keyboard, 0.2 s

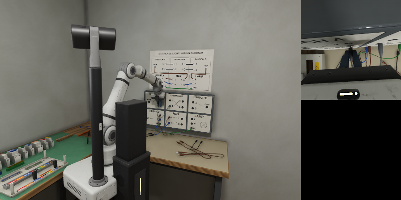R 86 290 1511, 17 90 40, 93 -1 -37, 10. Base. Camera 556, 0 16 99, 100 -2 0

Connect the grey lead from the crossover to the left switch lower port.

> d4 w7 x10
